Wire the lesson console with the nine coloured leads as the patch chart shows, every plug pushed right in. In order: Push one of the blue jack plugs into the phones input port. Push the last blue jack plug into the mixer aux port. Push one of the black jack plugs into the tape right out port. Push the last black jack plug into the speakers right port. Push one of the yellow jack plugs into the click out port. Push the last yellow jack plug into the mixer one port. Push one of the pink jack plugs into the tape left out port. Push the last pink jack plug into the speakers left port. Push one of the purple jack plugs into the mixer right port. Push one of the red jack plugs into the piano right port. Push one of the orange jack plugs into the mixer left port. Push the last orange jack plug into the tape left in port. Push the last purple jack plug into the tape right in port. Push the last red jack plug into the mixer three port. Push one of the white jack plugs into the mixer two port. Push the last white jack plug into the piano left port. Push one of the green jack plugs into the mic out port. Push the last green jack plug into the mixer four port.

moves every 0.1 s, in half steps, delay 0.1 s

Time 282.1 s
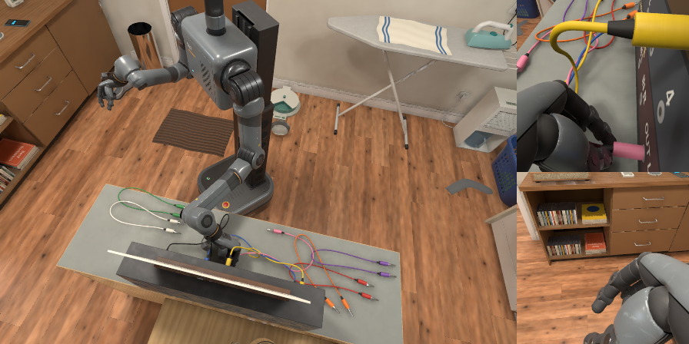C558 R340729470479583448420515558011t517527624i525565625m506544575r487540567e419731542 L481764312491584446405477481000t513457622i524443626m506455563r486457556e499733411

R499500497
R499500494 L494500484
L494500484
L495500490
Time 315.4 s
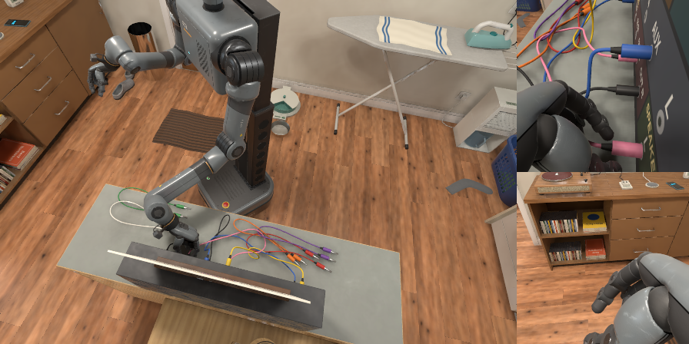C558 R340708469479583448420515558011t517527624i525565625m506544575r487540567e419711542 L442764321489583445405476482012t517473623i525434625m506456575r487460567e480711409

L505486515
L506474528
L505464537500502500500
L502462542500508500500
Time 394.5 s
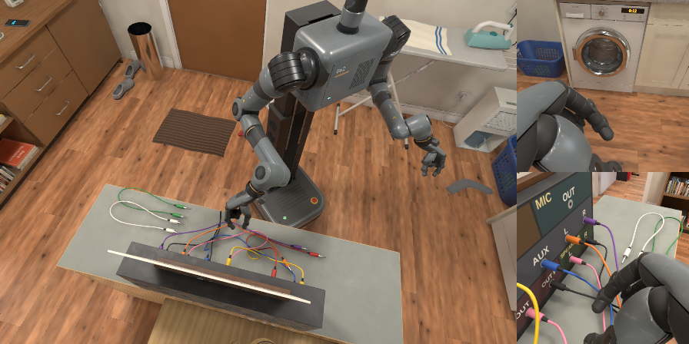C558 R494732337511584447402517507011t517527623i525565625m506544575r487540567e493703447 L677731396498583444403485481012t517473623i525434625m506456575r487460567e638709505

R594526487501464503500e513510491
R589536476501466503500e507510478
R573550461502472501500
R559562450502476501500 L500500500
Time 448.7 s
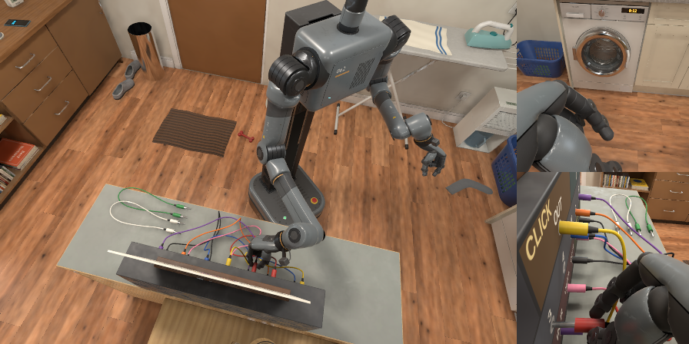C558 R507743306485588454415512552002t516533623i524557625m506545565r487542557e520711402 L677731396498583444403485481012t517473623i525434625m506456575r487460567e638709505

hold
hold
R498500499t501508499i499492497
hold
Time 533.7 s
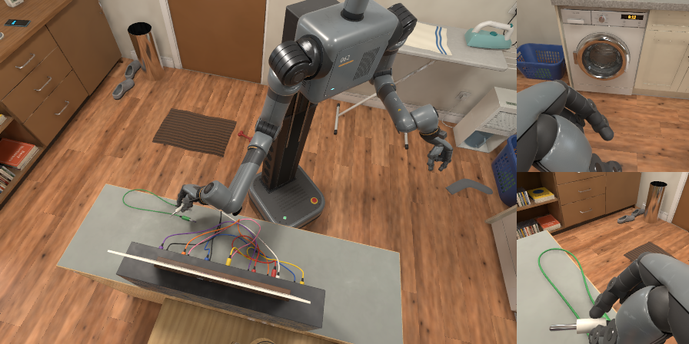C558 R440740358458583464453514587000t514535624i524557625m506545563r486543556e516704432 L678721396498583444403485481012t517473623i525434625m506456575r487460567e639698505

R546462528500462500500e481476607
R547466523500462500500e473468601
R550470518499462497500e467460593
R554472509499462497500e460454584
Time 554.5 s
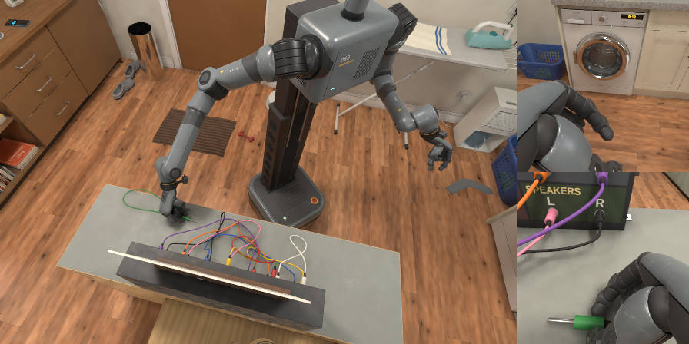C558 R433768357548586482446513417004t517532623i525560624m506544575r487541567e465670443 L678721396498583444403485481012t517473623i525434625m506456575r487460567e639698505

Rt501509498i500493498m500500497r500500497
Rt501510497i499492497
Rm500500497r500500497
Rm500500497r500500497
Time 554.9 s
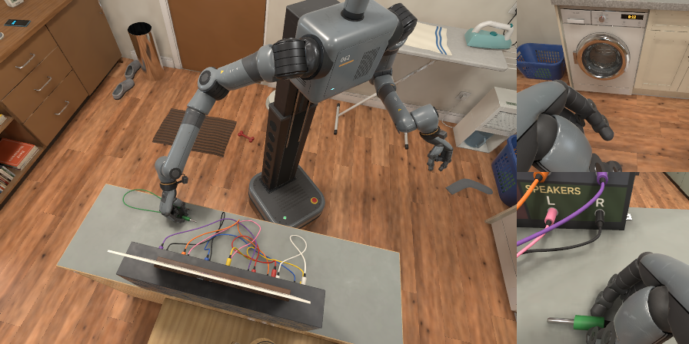C558 R433768357548586482446513417001t517533623i525559624m506544572r487541563e465670443 L678721396498583444403485481012t517473623i525434625m506456575r487460567e639699505

Rm500500497
Rm500500497r500500497
hold
Rt500510497i499491497m500500497r500501497
Rt500512497i499490497m500500497
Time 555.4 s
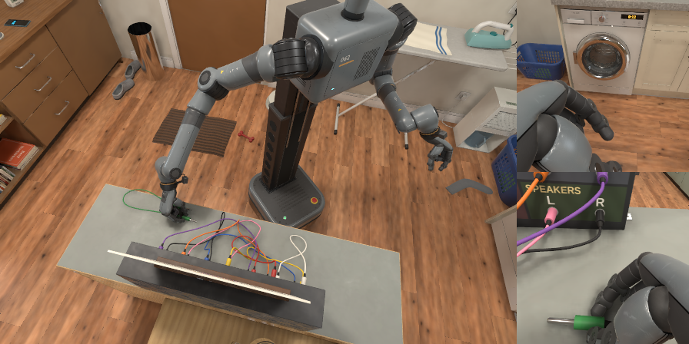C558 R433768357548586482446513417001t517533623i525558623m506544568r487541559e465670443 L678721396498583444403485481012t517473623i525434625m506456575r487460567e639699505

R500502500m500500497r500501498
R500500500i499490496m500501498r500501498
Rt501513496i499489496m500501498
hold
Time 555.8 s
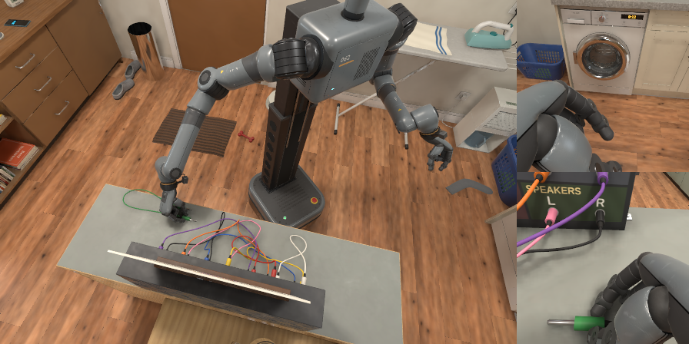C558 R433768357548586482446513417001t516534623i524558624m506545564r486542557e465670443 L678721396498583444403485481012t517473623i525434625m506456575r487460567e639699505

R498500499500500500500
R499496497
R500488496
R500472493500502500500e484472506
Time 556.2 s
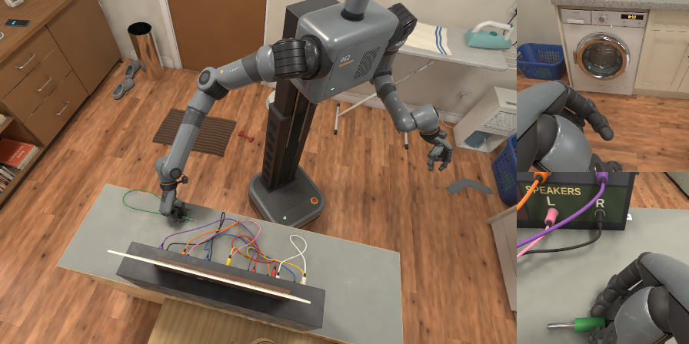C558 R433767356548586482446514417000t515534623i524558624m506545563r486543556e465669444 L677721396498583444403485481012t517473623i525434625m506456575r487460567e639699505

R502454489500506500500e477452514
R505442484500510500500e471436512
R507440481500514500500t504513497i499488496e466418504
R507452481499516502500e464412486
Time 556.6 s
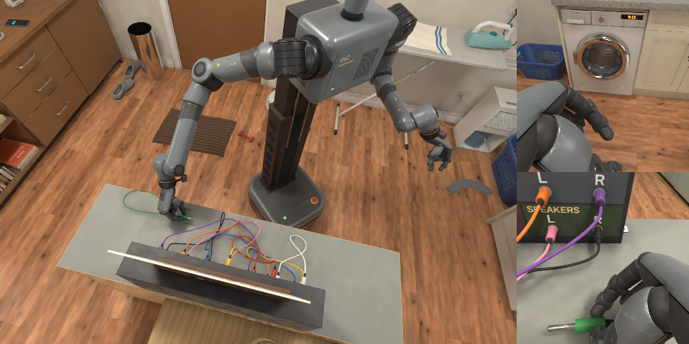C558 R433757354547586480441514420000t515534623i524558624m506545563r486543556e458655445 L677721396498583444403485481012t517473623i525434625m506456575r487460567e639698505

R508470488498514499500e475436484
R507476493499514497500e501486517
R506474490500514500500e521528545
R506468490500516500500t505512496i499488495e534548555
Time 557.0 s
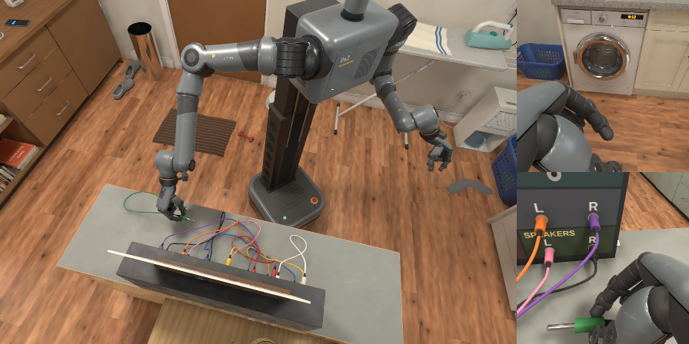C558 R435751352545586476434514426000t515535623i524558624m506545563r486543556e456648445 L677721396498583444403485481012t517473623i525434625m506456575r487460567e639699505

R508456484498524499500e549566560
R509448479497534501500e558576554
R509450479499538502500e557572537
R509456479499538502500e552566519
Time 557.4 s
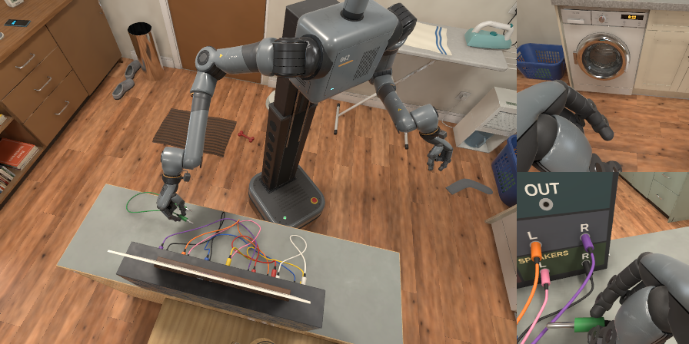C558 R437741348540585467421514441001t516534623i524558624m506545563r486543556e468664459 L677721396498583444403485481012t517473623i525434625m506456575r487460567e639699505

R505466482499538502500e548560507
R504472483499538502500
R505476484499538502500
R508478484499536502500
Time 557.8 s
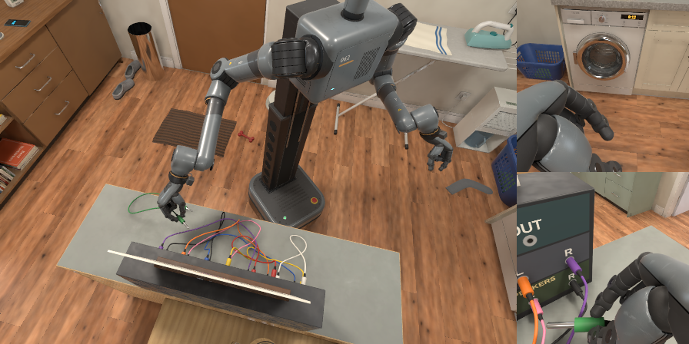C558 R438734343529585457407514465001t516534623i524558624m506545563r486543556e478677459 L677721396498583444403485481012t517473623i525434625m506456575r487460567e639698505

R506478483498536499500
R505478484498536499500
R505480484500536500500
R506480483499536502500
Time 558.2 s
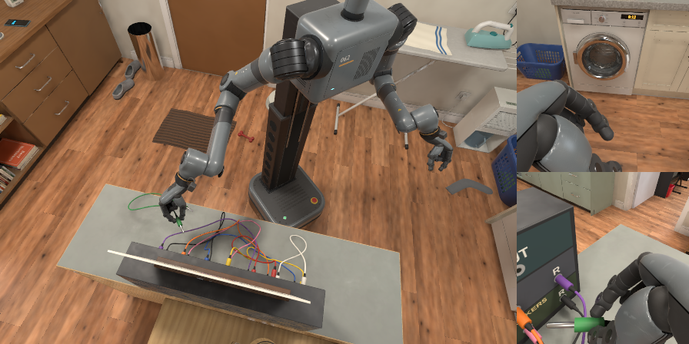C558 R439729340518585451402514488001t516534623i524558624m506545563r486543556e483683455 L678721396498583444403485481012t517473623i525434625m506456575r487460567e639698505

R505484484499530502500e512524467
R505488489500522500500e505514474
R502492494500512500500
hold
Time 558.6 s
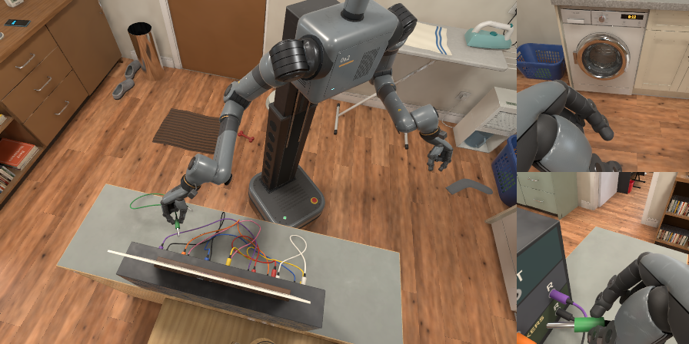C558 R440726337506585447402514511001t516534623i524558624m506545563r486543556e486689448 L678721396498583444403485481012t517473623i525434625m506456575r487460567e639699505

hold
hold
R503502495502510501500
R505502489502520501500
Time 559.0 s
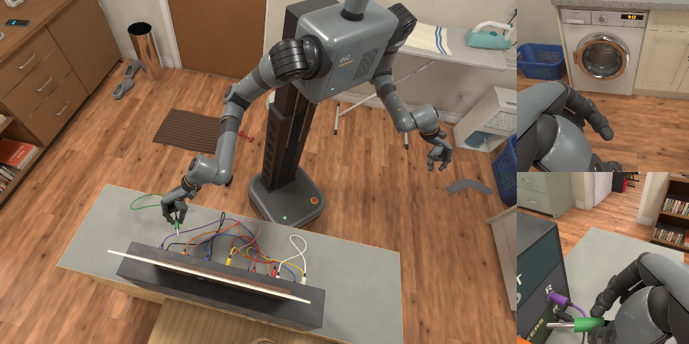C558 R439726337504585448402514515001t516534623i524558624m506545563r486543556e487690446 L677721396498583444403485481012t517473623i525434625m506456575r487460567e639699505

R507502481502528501500
R507502478503534499500t505513495
R508504477503538499500e512520437
R508504477502538501500e511516435
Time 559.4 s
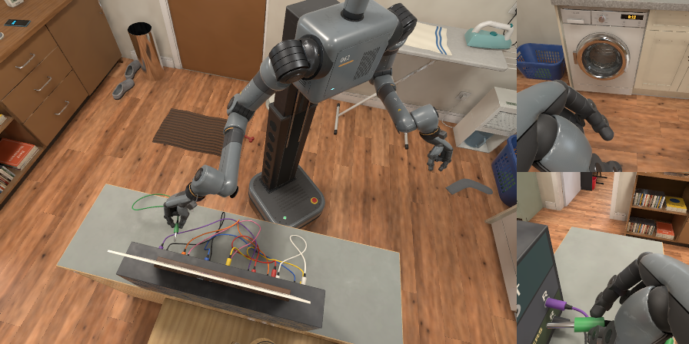C558 R440726332492586450408514538001t517534623i524558624m506545563r486543556e490695435 L677721396498583444403485481012t517473623i525434625m506456575r487460567e639698505

R506504480502532501500
R505504489503524499500
R503500495502514501500
hold
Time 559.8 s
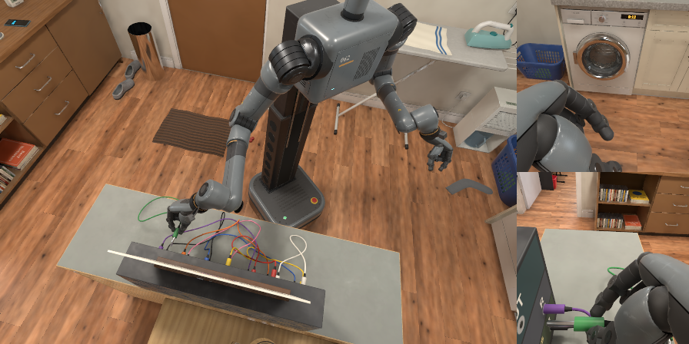C558 R441727329483587453417513554001t517534623i524558624m506545563r486543556e492697426 L677721396498583444403485481012t517473623i525434625m506456575r487460567e639699505

hold
R500500500
hold
hold
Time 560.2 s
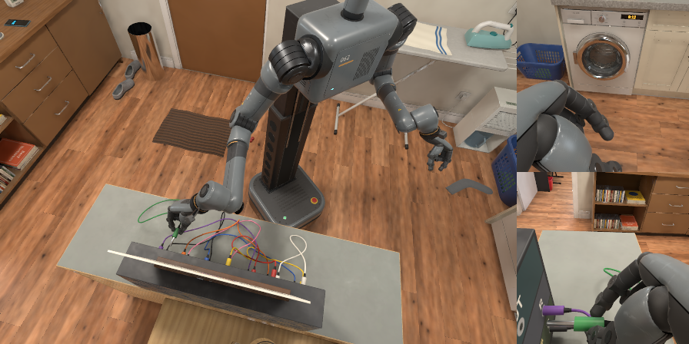C558 R441727329482587453417513554001t517534623i524558624m506545563r486543556e492697426 L677721396498583444403485481012t517473623i525434625m506456575r487460567e639699505

hold
hold
R499500494500498500500t501512497
R496500488501496498500
